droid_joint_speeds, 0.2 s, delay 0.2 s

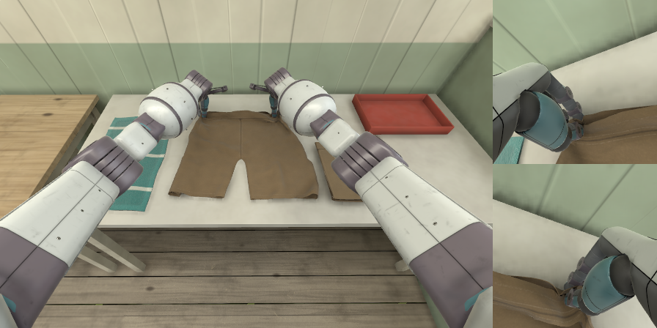R joints 70 10 -51 42 17 -60 53, 968 -136 36, 0 1 -100, 93 -36 0, 0, tips 22 47 154, 31 64 155, 6 61 153. L joints 69 15 -53 45 19 -60 53, 964 198 31, 0 1 -100, -92 -38 -1, 0, tips 23 -53 151, 33 -71 154, 6 -67 153. Torso joints 543. Base. Head 0 52. Camera 137 0 715, 61 0 -79, 0 -100 0

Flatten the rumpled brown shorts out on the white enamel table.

[0.00, 0.00, 0.00, 0.00, 0.00, 0.00, 0.00, 1.00, 0.000, 0.000, 0.000, 0.000, 0.000, 0.000, 0.000, 0.000, 0.000, 0.00, 0.00, 0.00, 0.00, 0.00, 0.00, 0.00, 1.00, 0.000, 0.000, 0.000, 0.000, 0.000, 0.000, 0.000, 0.000, 0.000, 0.000, 0.000, 0.000, 0.00, 0.00, 0.00]
